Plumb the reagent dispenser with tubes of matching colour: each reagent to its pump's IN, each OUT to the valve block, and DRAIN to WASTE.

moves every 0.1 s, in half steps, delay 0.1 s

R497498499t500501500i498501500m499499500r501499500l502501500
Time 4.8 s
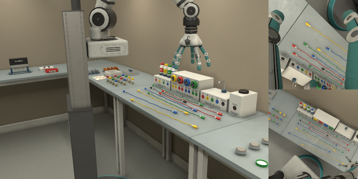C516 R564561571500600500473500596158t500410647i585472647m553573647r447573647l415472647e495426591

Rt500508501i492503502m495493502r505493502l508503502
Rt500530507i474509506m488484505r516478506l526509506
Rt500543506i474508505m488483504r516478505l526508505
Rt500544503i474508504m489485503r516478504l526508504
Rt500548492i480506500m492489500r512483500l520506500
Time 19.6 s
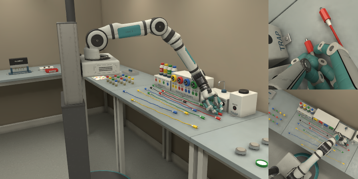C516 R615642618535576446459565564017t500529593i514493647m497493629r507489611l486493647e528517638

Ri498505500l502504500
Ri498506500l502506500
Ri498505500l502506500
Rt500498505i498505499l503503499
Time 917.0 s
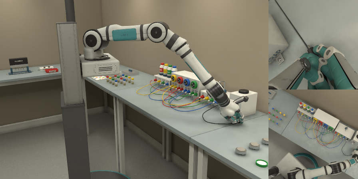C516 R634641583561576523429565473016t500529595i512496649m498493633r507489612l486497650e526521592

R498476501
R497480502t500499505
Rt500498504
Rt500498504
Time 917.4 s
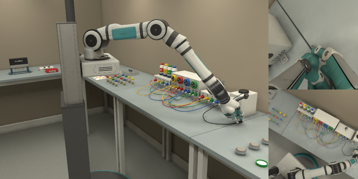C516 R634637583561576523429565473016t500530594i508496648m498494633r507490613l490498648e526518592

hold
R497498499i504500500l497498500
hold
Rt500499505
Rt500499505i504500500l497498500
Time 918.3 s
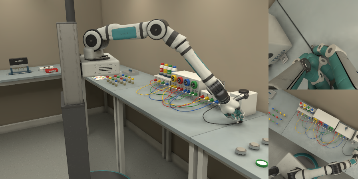C516 R634638583561576523429565473016t500530595i514495647m498494633r507490613l485495648e526518592

Rt500498503i503499500r503497494l497499500
Ri503499500l497499500
Rt500498504i503499500l497499500
Ri503499500l497499500
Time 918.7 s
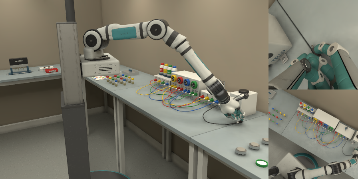C516 R634638583561576523429565473016t500529594i517494647m498494633r507490613l482494648e526518592

Rt500499505i503499500r503497494l497499500
Ri503499500l497499500
R498506501t500499506r503497494
R498516501t500499505l499500499
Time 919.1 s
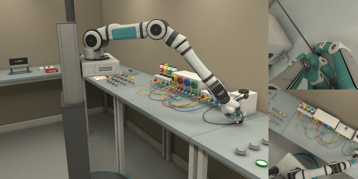C516 R634638583561576523429565473016t500529596i520493647m498493633r507489612l479493648e526519592

R498520501l500500499
R498516501t500498503
R497512499r503497494
hold
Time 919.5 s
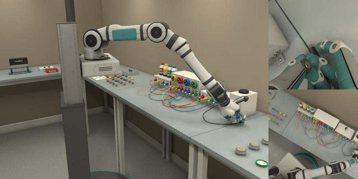C516 R634642583561576523429565473016t500530595i521493647m498494633r507490613l479493647e527523592

R498498501
hold
Rt500499505r503497494
hold
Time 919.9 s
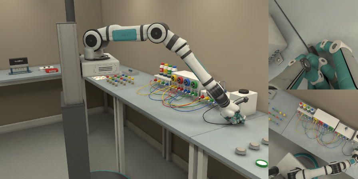C516 R634642583561576523429565473016t500529595i521493647m498493633r507489613l479493647e527523592

R496498498t500499505
R493496497
R493496497
Rt500498503
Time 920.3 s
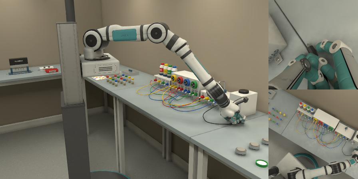C516 R633642583561576523429565473016t500529595i521493647m499494633r507489614l479493647e526522591

Rt500498503
hold
Ri496501499l503501500
Rt500499504i497501500
Rt500499505i497501500l503501500
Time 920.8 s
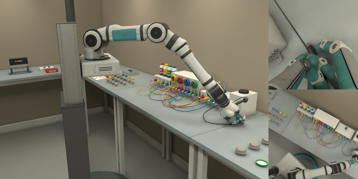C516 R633642583561576523429565473016t500529594i519494647m499494633r507489613l480494647e526522591

Ri497501500l503501500
Rt500499505i497501500l503501500
Ri497501500l503501500
Ri497501500l503501500
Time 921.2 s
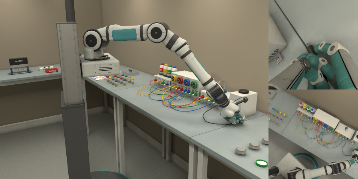C516 R633642583561576523429565473016t500529595i516495647m499494633r507489613l483495647e526522591

Rt500498503i497501500l503501500
Rt500498503i497501500l503501500
Ri497501500l503501500
Ri497501500l503501500
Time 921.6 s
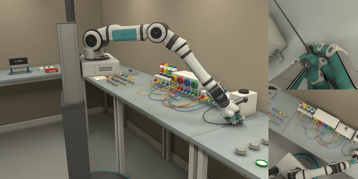C516 R633642582561576523429565473016t500529594i514495648m499494633r507489613l486496647e526522591

Ri497502500l503501500
Rt500499505l503501500
Rl504500500
R498498501t500499505
R498496501i496501499
R498492501l504500499
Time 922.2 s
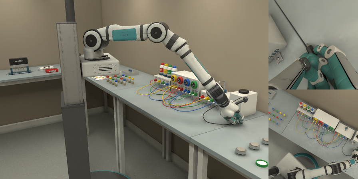C516 R633642583561576523429565473016t500529595i514496649m499494633r507489613l487496649e526522591

R497488499
R497482499
R498476501
R498478501
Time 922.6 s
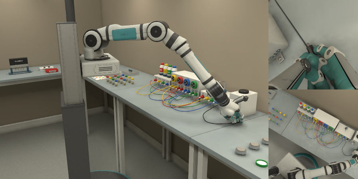C516 R633640582561576523429565473016t500529595i514496649m499494633r507489614l487496649e526519591

hold
hold
hold
R493498504500494500500
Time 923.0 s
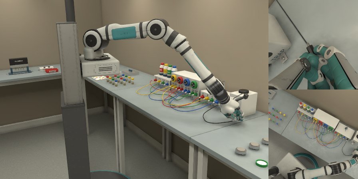C516 R633638582561576523429565473016t500529596i514496649m499494633r507489613l487496649e526518591

R488496507500486500500
R481496511500478500500
R477496516500470500500
R475496520500466500500
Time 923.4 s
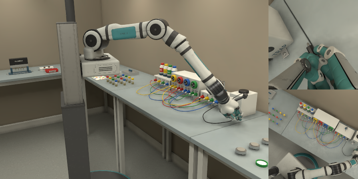C516 R630637585556576531433565463016t500529595i514496649m499494633r507489614l487496649e525518590

R473494521500464500500
R472494519500462500500
R472494519501462502500
R470496520501462502500
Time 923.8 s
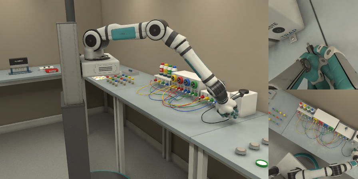C516 R625637589547576544444564448016t500529595i514497649m499494633r507489613l487496649e525520588

R471494522502462499500
R468496521502464499500
R468496521500464500500
R467496522500462500500
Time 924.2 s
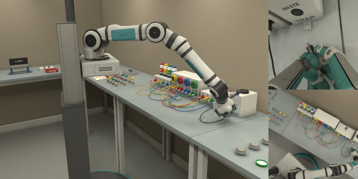C516 R617636594532576556462565434016t500529595i513497649m499494633r507489613l487496649e525522587

R468494524500462500500
R465496523500462500500
R463496524500462500500
R461498525501464502500
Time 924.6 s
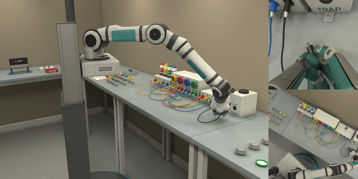C516 R610636599515576563482565426016t500529595i513497649m499494633r507489614l487496649e526525588

R463496527500464500500
R464498529500466500500
R465498528500470500500
R469500526500474500500
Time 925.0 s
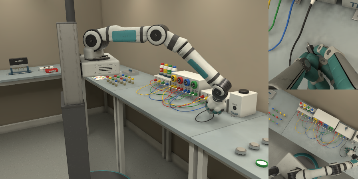C516 R603636605501576565499565424016t500529596i513497649m499494633r507489613l487496649e526525591

R472498524500478500500
R477498520500482500500
R484498516500488500500
R491498508501494502500
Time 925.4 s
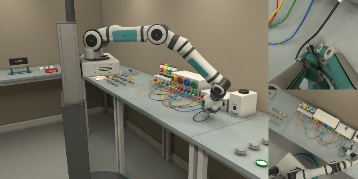C516 R598636609491576564510565424016t500529595i513497649m499494633r507489614l487496649e527524593

R495498503
hold
hold
R495492499500496496500
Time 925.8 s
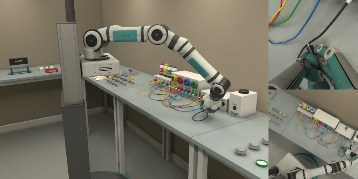C516 R597636610490576564511565425016t500529596i513497649m499494633r507489613l487496649e527525593

R490486499501492490500
R484484505503488489500
R479490512503488489500
R479494519503488489500
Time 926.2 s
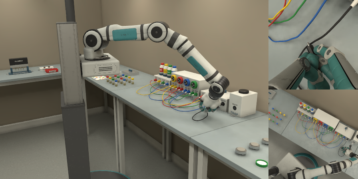C516 R595634610490576564520565427016t500529596i513497649m499494633r507489613l487496649e527519593

R480498521501490490500
R483498522502492492500
R485500518501494495500
R490498511501496497500
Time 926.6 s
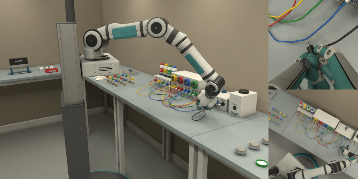C516 R591634615491576565529564429016t500529595i513497649m499494633r507489614l487496649e526515595

R493498504
hold
hold
hold
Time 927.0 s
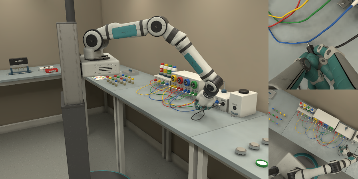C516 R590634616491576565530564430016t500529596i513497649m499494633r507489613l487496649e526515595

hold
R498504501
R498510501
R498512501
R498512501
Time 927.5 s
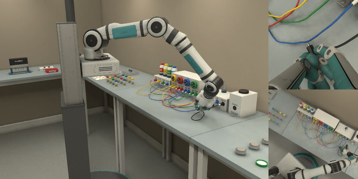C516 R590636616491576565530564430016t500529595i513497649m499494633r507489614l487496649e527517595

R498512501
R498512501
R498512501
R497510499
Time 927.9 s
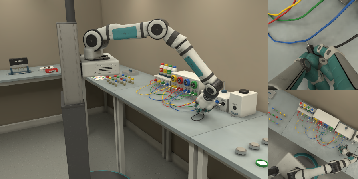C516 R590639616491576565530564430016t500529596i513497649m499494633r507489613l487496649e527519595

R497506499
hold
R498498501
hold
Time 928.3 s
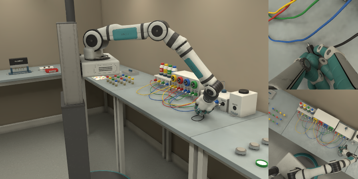C516 R590640616491576565530564430016t500529595i513497649m499494633r507489614l487496649e527520595

Rt500498503i503498500l497499500
Ri503497500
Ri502496500l497499500
Rt500499504i503497500l497499500
Rt500499505i503499500l497499500
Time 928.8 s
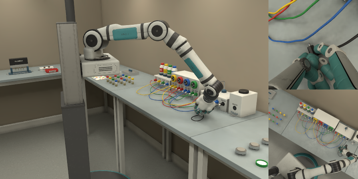C516 R590640616491576565530564430016t500528594i516494649m499494633r507489613l484495649e527520595

Ri504500500l497499500
Rt500499505i504500500l497499500
Ri502500500l497499500
Ri500500499
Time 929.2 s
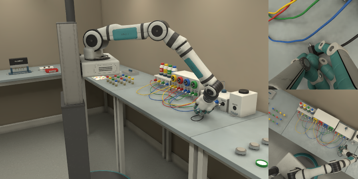C516 R590640616491576565530564430016t500529595i519493649m499494633r507489613l481494649e527520595

Rt500499503i499501499l500500499
Rt500498503
Ri499501499
Rl502501499
Rt500499504i499500498l502501498
R500498496499506503500t500499505i499500499r503497493
R501498490499510505500
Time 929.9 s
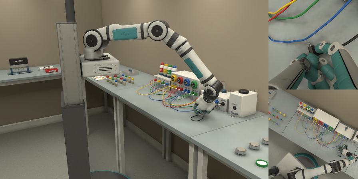C516 R590640616491576565530564429016t500529595i518494647m499494633r507489613l482494647e527520595

R501498486498514508500t500499505
R499498487498514508500
R499502491499510505500
R500506496t500499503
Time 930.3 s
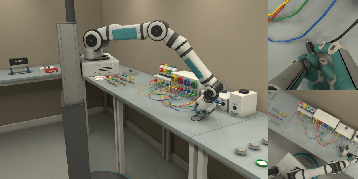C516 R591640613493576565519565426016t500529595i517494647m498494633r507489613l483495646e527520593

R499506498500502500500t500498503
hold
hold
Rt500499504
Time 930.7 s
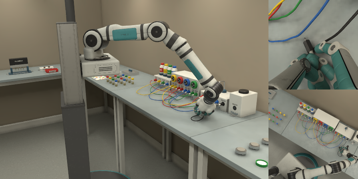C516 R591641612494576565518565426016t500529595i517494647m499494633r507489613l483495646e527521593

Rt500499505i497501500l504501500
hold
Rt500499505i497501500
Ri497501500l504501500
Ri497501499
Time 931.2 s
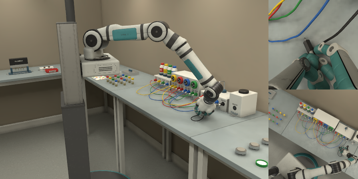C516 R591641612494576565518565426016t500529595i514495647m498494633r507489613l487496646e527521593

Rt500499503i497501499l503501499
Rt500498503i497501500l503501500
Ri497501499l504501499
Ri497501500
Rt500499504i497501499l504501499
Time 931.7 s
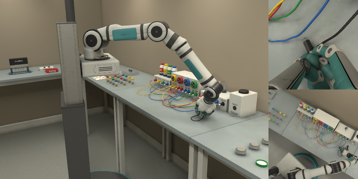C516 R591641612494576565518565426016t500528594i511496646m499493633r507489613l490497647e527521593

Rt500499505i497501499
Ri497501499
Rt500499505i496501499l504500499
hold
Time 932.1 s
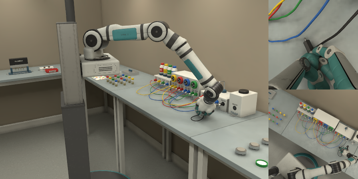C516 R591641612494576565518565426016t500529596i510497647m499493633r507489613l490497647e527521593

R498496501i496501499
R498494501t500499503i496500499l505499498
R498494501
R497494499
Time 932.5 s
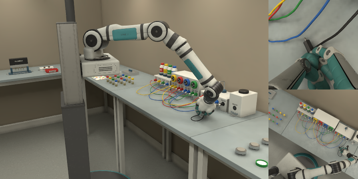C516 R591641613494576565518565426016t500529595i510497647m499493633r507489613l490497648e527520593

R497490499
R498484501
R498472501
R498462501
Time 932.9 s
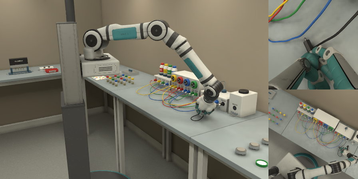C516 R591638613494576565518565426016t500529595i510497648m499493633r507489613l490497648e526518593

R497470499
hold
hold
hold
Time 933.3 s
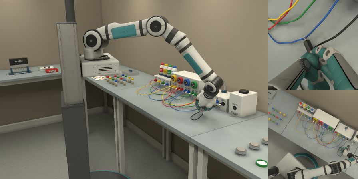C516 R591634612494576565518565426016t500529594i510497648m499493633r507489613l490497648e526515593

R501496495501506502500
R506496487499512503500
R513494478500520504500
R518492471499528505500
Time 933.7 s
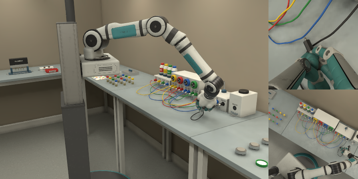C516 R593634609499576565508565425017t500529595i510497648m499493633r507489613l490497648e525515592

R520492467499534505500
R522492471500536504500
R522492475500538504500
R523494480499538503500
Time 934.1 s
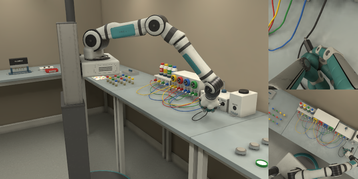C516 R598633603511576564488565425017t500529595i510497648m499493633r507489612l490497648e524513589

R523494484498536501500
R525494487498536501500
R526494489500538500500
R524496493500538500500
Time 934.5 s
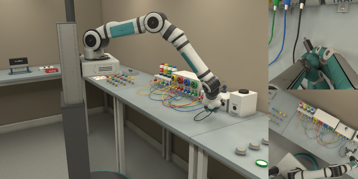C516 R604632600527577558467564431016t500529594i510497648m499493633r507489613l490497648e523509588

R525496495500538500500
R527494495499536498500
R528496497498536501500
R531496500498536501500
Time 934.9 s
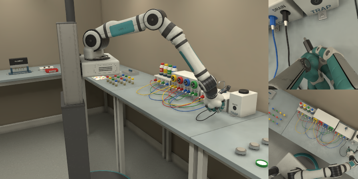C516 R611632598541577549449564442017t500529595i510497648m499493633r507489613l490497648e523506590

R534496506500536500500
R536498509499532498500
R537500515499526498500
R535500519500522500500
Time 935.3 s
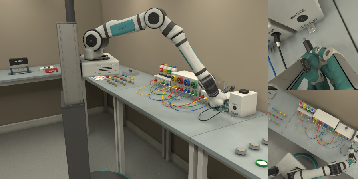C516 R619632600552577538437564455016t500529594i510497648m499493633r507489613l490497648e524505595

R529500518500518500500
R522498513499512498500
R511498507499506498500
R502498503
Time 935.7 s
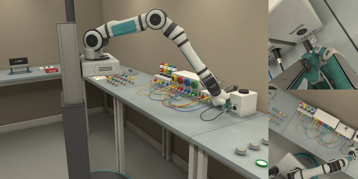C516 R625632603555577532433564461017t500529595i510497648m499493633r507489613l490497648e525506598

hold
hold
R501496502500502500500
R506496506499506503500
R507496508499506503500
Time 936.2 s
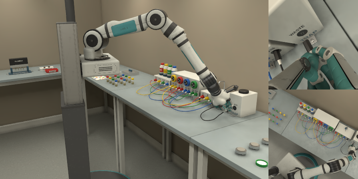C516 R625632603555577531433564462017t500529595i510497648m499493633r507489613l490497648e525506599

R506496506498506501500
R502496503498504501500
hold
hold
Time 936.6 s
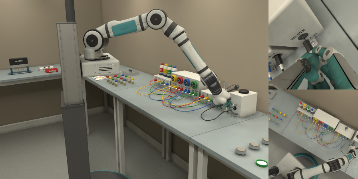C516 R626632604555578529430562464017t500529594i510497648m499493633r507489613l490497648e526506601

R501498502
R503500501
R503500501
R501498502
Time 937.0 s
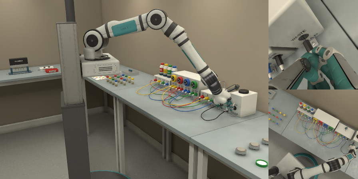C516 R627632604555578529430562464017t500529595i510497648m499493633r507489612l490497648e526507601

R502498503501500497500
R502498503503500493500
R503500505507500489500
R505498504508500486500
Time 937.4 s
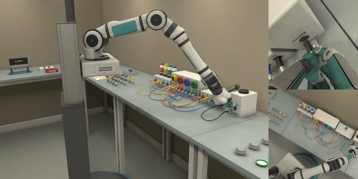C516 R628632605558575531433566465016t500529594i510498647m499493633r507489613l491498647e526508600

R505498504506500490500t500498504l503499499
R504496502i495498497l504497498
Rt500499504i493497497
Rt500499505i492496496
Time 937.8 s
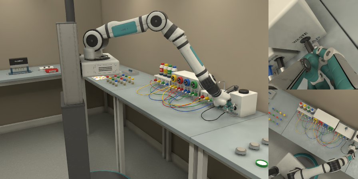C516 R628632605561572532436569467016t500529594i509499647m499493633r507489613l491500647e526509600

R502496503501500497500t500499505l505496498
R505496504504500491500t500499505i492496497
R509496507510500485500
R510498508512498481500
